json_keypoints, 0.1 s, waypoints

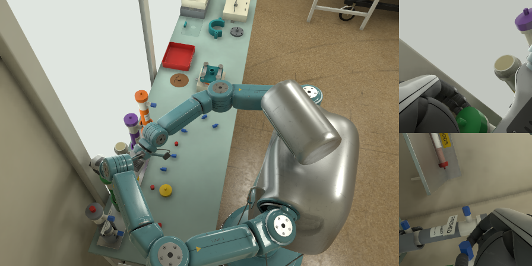R 592 229 227, 50 36 -79, -17 93 32, 2, tips 20 35 105, 18 59 109, 6 46 62. L 626 226 281, 0 0 -100, -97 22 0, 45, tips 15 -18 124, 21 -77 126, 4 -78 126. Base. Camera 194 563 1254, 18 -52 -83, -93 -36 3
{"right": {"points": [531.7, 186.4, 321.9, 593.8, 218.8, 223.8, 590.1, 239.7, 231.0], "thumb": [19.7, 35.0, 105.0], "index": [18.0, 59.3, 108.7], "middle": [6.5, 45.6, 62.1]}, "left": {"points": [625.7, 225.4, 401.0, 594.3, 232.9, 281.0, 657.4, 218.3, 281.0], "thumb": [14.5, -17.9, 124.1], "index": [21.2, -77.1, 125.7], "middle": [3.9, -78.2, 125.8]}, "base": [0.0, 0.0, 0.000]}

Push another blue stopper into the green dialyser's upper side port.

{"right": {"points": [528.6, 186.9, 322.1, 590.7, 219.8, 224.2, 586.9, 240.7, 231.3], "thumb": [21.7, 34.0, 104.1], "index": [19.0, 59.3, 107.7], "middle": [6.5, 44.7, 62.9]}, "left": {"points": [626.5, 225.7, 402.0, 594.9, 233.3, 282.0, 658.4, 218.8, 282.1], "thumb": [12.5, -21.9, 123.1], "index": [21.1, -81.2, 125.6], "middle": [3.8, -83.5, 126.8]}, "base": [-0.1, 0.4, 0.000]}
